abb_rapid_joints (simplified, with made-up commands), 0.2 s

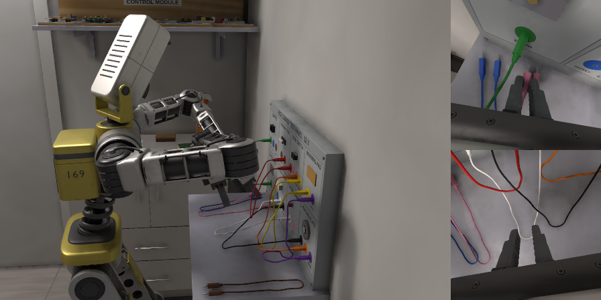R joints 102 25 -99 126 -102 86 -71, 360 -53 123, 32 -4 -95, -12 -99 0, 20. L joints 100 31 -119 108 52 -63 96, 519 120 55, 57 3 -82, 6 -100 0, 11. Torso joints 421. Base. Camera 90 -1164 685, 22 92 -32, 97 -23 1
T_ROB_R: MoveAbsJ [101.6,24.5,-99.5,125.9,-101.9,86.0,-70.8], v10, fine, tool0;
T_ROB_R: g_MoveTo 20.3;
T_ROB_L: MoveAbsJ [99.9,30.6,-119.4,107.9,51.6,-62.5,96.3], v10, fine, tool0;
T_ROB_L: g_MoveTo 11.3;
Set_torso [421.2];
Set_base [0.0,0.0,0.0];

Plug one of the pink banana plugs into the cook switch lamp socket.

T_ROB_R: MoveAbsJ [101.8,24.5,-99.3,125.8,-101.6,86.1,-70.9], v10, fine, tool0;
T_ROB_L: MoveAbsJ [106.4,32.6,-117.3,115.0,56.0,-66.7,96.6], v300, fine, tool0;
T_ROB_L: g_MoveTo 0.0;
Set_torso [419.3];
